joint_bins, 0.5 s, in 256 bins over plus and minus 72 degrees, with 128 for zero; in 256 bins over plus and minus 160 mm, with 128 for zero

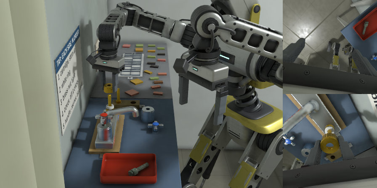R joints 113 55 -106 107 -77 90 -161, 425 -249 152, 0 0 -100, 51 -86 0, 38. L joints 127 43 -104 73 113 -109 30, 478 292 317, 0 0 -100, 0 -100 0, 110. Torso joints 336. Base. Camera 1023 858 728, -50 -75 -43, -83 56 0

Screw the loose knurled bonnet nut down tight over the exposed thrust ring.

118 129 125 131 119 119 129 65 128 128 128 128 128 128 128 255 128 128 128 128
